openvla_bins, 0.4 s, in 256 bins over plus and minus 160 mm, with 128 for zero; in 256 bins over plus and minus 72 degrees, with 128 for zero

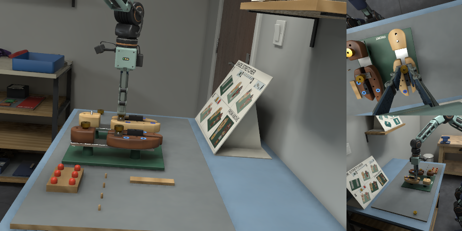R -157 -28 1240, -11 96 25, -12 -26 96, 24. Base. Camera 1229, 10 -96 -25

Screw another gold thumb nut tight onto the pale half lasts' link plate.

128 128 128 118 216 150 23 128 128 128
